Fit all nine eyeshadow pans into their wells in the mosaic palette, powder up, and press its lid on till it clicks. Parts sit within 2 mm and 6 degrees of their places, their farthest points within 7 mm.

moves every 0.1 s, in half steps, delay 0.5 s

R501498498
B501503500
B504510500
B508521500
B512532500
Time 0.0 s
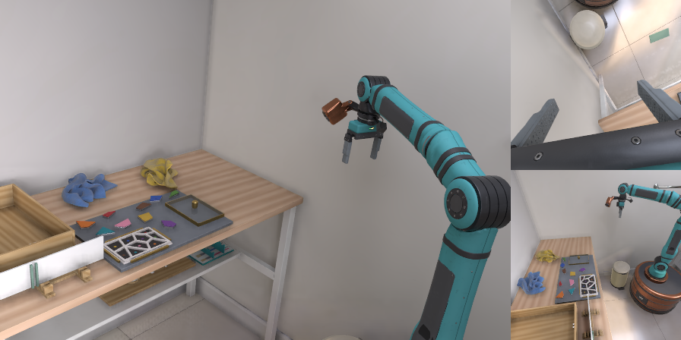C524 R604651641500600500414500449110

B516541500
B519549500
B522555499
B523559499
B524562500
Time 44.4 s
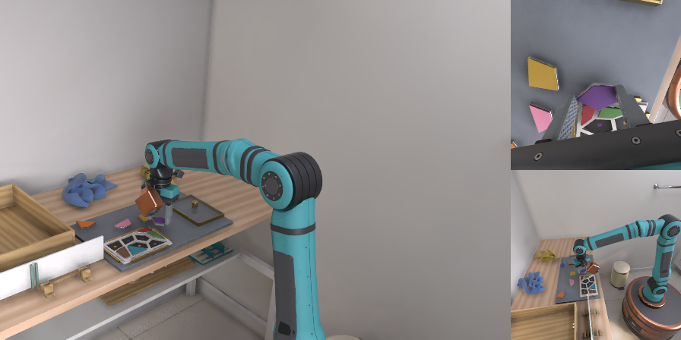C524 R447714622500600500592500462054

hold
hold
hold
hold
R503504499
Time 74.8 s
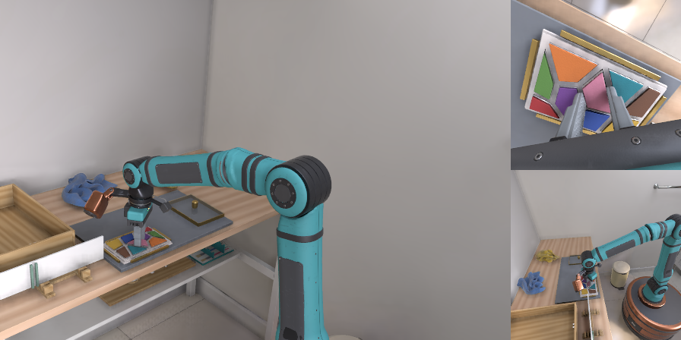C524 R438719597500600500491500400031

R504476501
R508468512500494500500
R517468528500488500500
R534470558500478500500
R549472585500466500500
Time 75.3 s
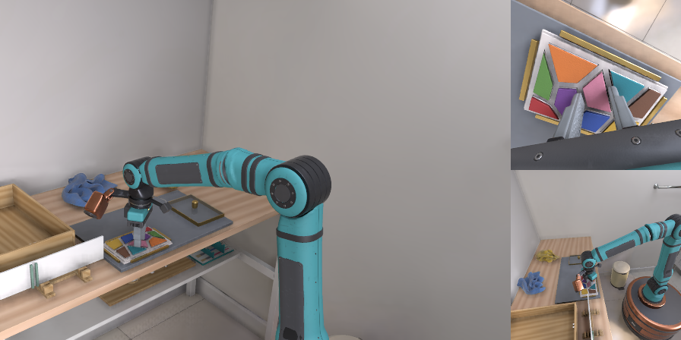C524 R438719597500600500491500400035

R564474608500458500500
R572474621502452501500
R576476627502448501500
R579480631500448500500
R578484632501448498500
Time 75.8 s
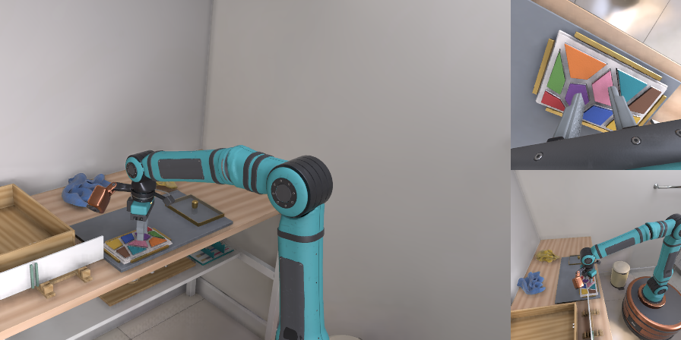C524 R440714601500600500497500400035

R578488632501448498500
R578490632503448499500
R577494630503448499500
R570498619501452498500
R563502605501458498500
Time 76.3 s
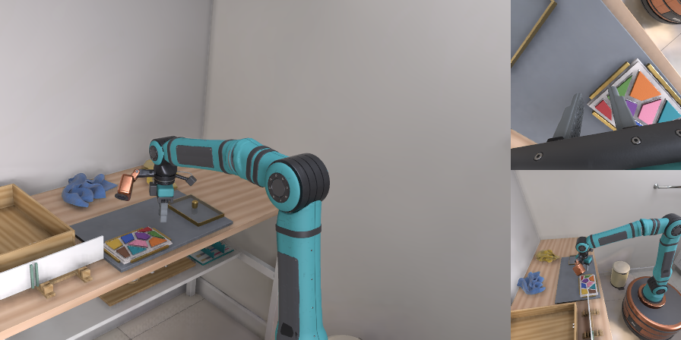C524 R453710624499600500529500404035

R547508580500468500500
R533510555502478501500
R518510531502486501500
hold
R505500504501498498500
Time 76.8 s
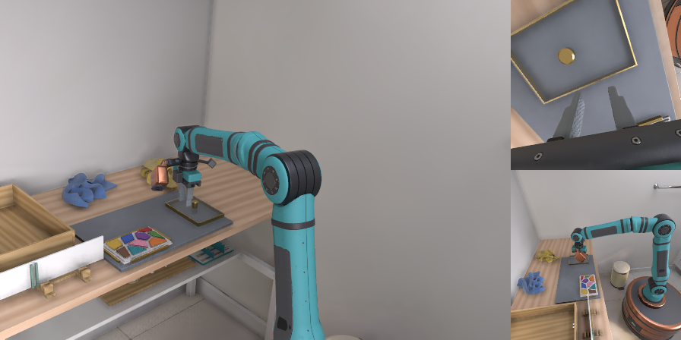C524 R468709650500600500560500420035

hold
hold
hold
hold
hold
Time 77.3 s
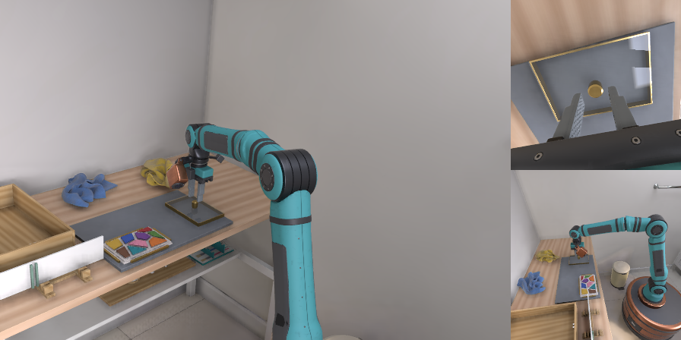C524 R474711662499600500572501431035

R499498497
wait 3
R501518498
R501536498
R501546498
R501542498
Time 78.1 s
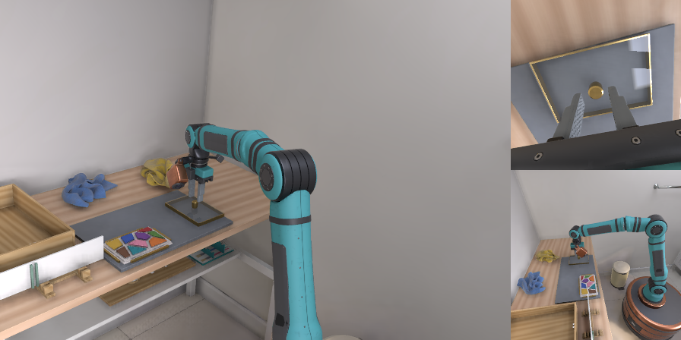C524 R474711662500600500572500431035

R501528498
R501514498500500500465
hold
hold
hold
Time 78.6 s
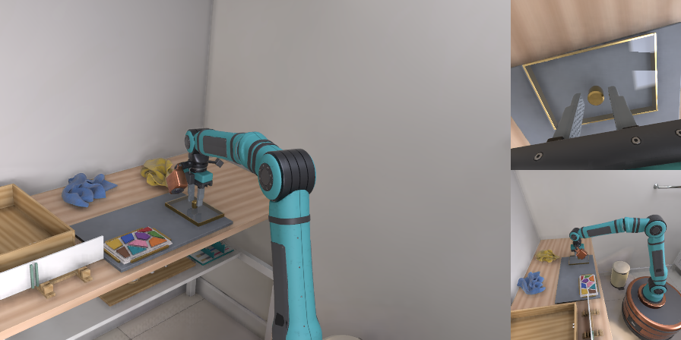C524 R474716662500600500572500431035

R501496498
R500486500
R499474497
R492466486502508501500
R484468470502518501500
R466472442500540500500
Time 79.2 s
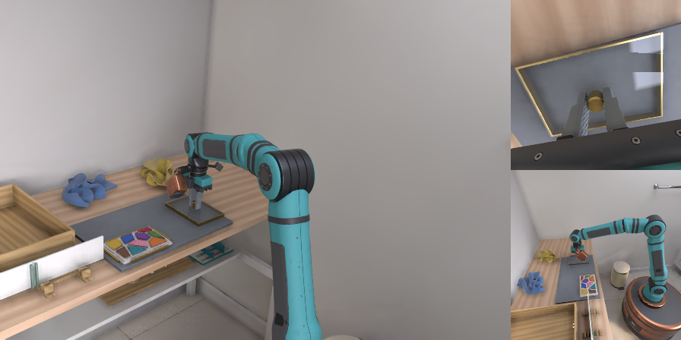C524 R474719662500600500572500431021

R451476415500558500500
R434478392499574502500
R428482379499584502500
R424484373499588502500
R423488370499590502500
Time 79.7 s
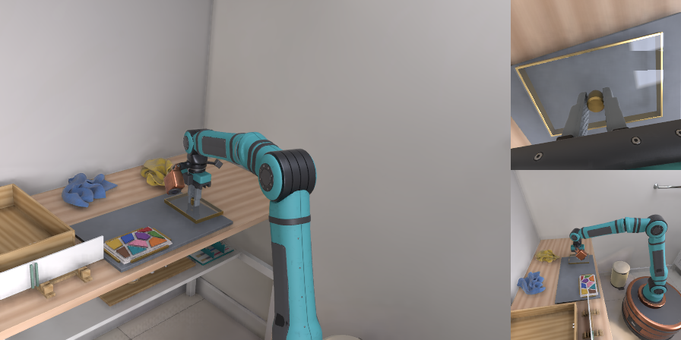C524 R472715659500600500568500427021

R421490369499590502500
R421496369499590502500
R421498369499592502500
R425502371499590502500
R430504379499584502500
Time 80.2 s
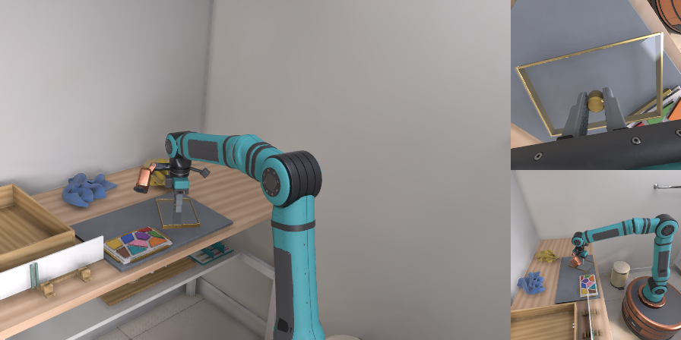C524 R460711638500600500522500403021

R440506394499574502500
R453512420499556502500
R469514446500540500500
R484510468
R493504485
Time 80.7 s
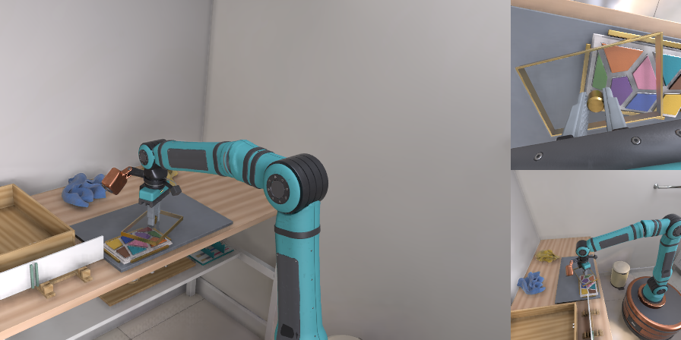C524 R444711612500600500461500408021

hold
hold
hold
hold
hold
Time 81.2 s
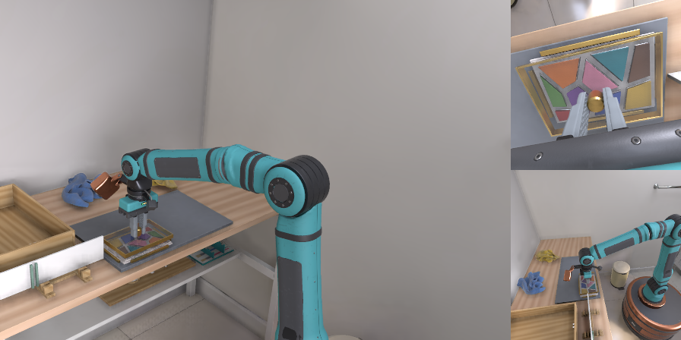C524 R436714599500600500434500425021

hold
R504496500
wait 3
R502504501
R503508499
R503512499
R503512499
R503510499
R502510501
R502506501
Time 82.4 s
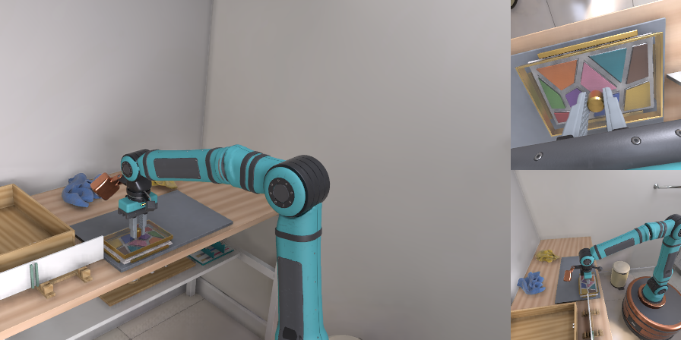C524 R436714599500600500433500426021

hold
R503500499500500500500
hold
hold
hold
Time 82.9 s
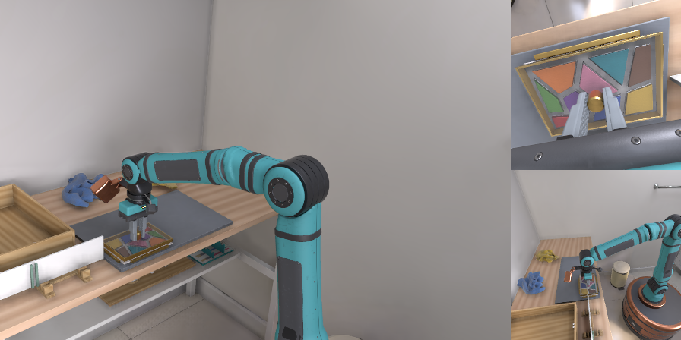C524 R436717599499600500433500426021

R502506501
R502512501
R502518501
R502524501
R502530501
R503534499
R503538499
R503540499
hold
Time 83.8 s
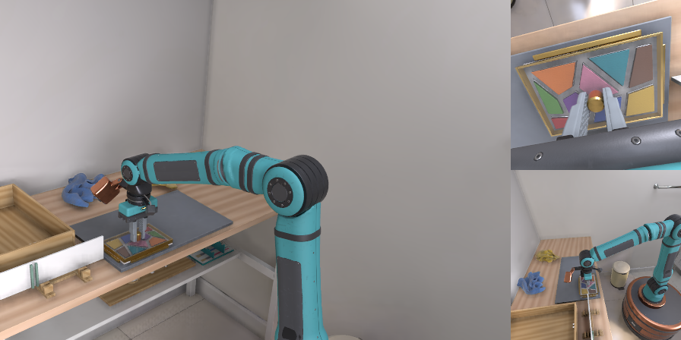C524 R436718599500600500433500426021

hold
R503532499
R503522499
R503512499
R503504499
R503496499
R503492499
R503490499
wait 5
R502498501
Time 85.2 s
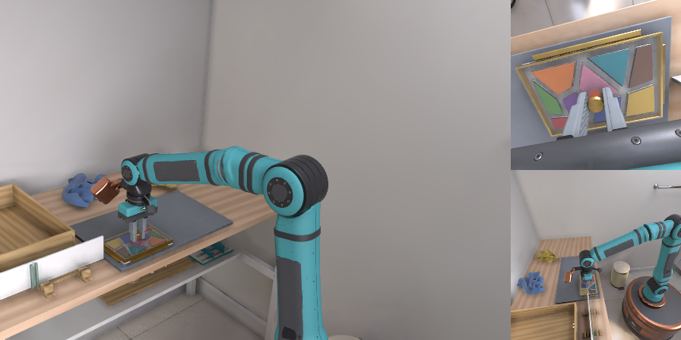C524 R436718599500600500433500426021

R502500501
hold
R503498499500500500525
hold
hold
hold
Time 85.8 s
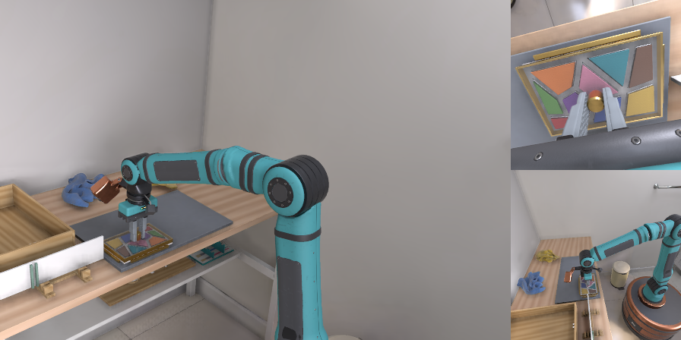C524 R436717599500600500433500426021

R503494499
R503474499
R503446499500500500535
R501410498
R503384499
R500366500
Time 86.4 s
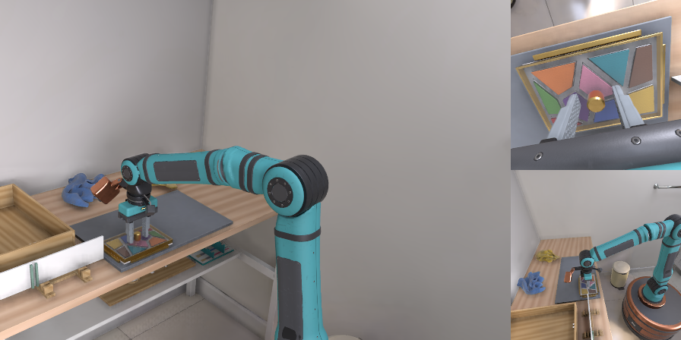C524 R436718599500600500433500426046

R502362501
R503376499
R503398499
R503434499
R503464499
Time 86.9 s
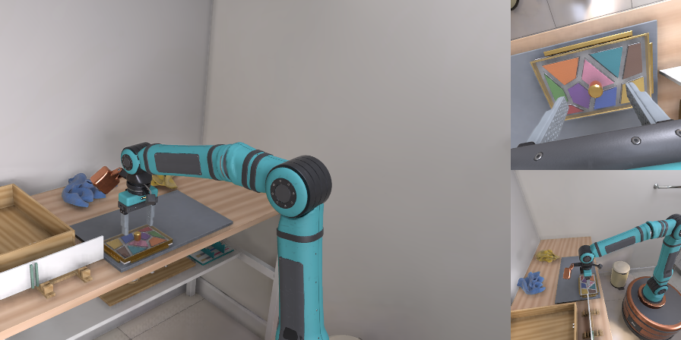C524 R436706599500600500433500426081

hold
hold
hold
hold
hold
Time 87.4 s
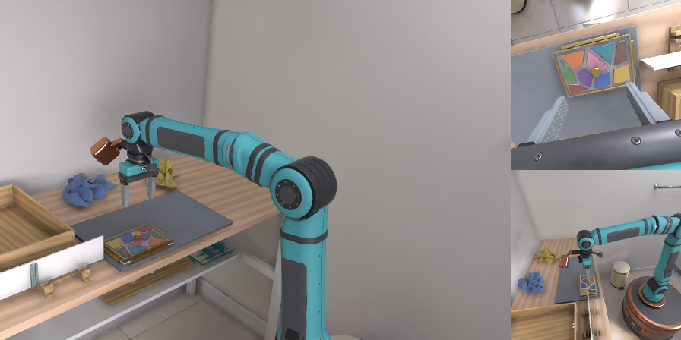C524 R436684599500600500433500426081

hold
hold
hold
hold
hold
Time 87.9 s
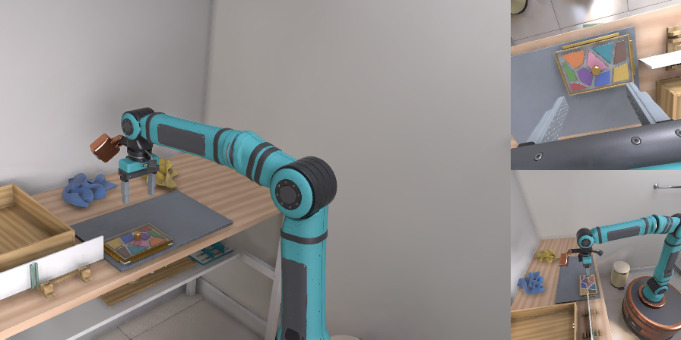C524 R436683599500600500433500426081

hold
hold
hold
hold
hold
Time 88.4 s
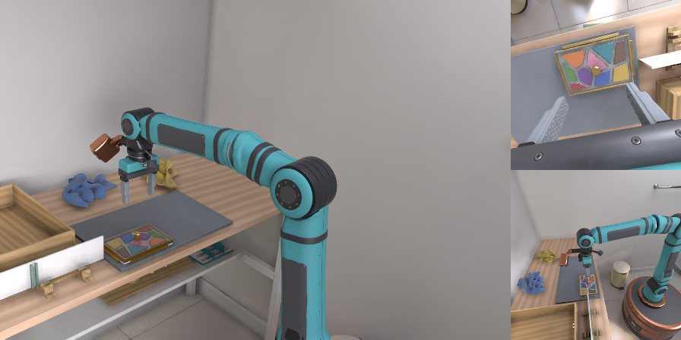C524 R436683599500600500433500426081

done
